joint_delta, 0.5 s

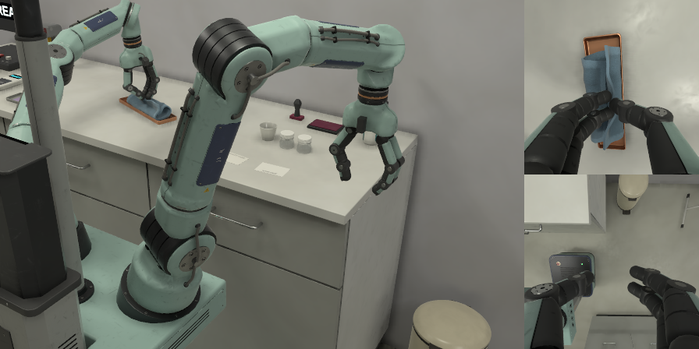R joints 21 -7 0 104 -46 92 49, 385 -475 182, 0 0 -100, -5 -100 0, 58, tips 0 -41 177, 15 39 178, -15 39 178. L joints 31 54 56 40 -97 111 -57, 749 467 70, 12 -4 -99, -93 33 -13, 0, tips 0 7 174, 15 -9 177, -15 -7 176. Torso joints 437. Camera -684 -843 766, 77 44 -46, 51 -86 2

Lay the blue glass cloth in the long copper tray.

R500500500500500500500501t500500500i500500500m500500500 L501500501502501498502510t500510503i500494501m500492502
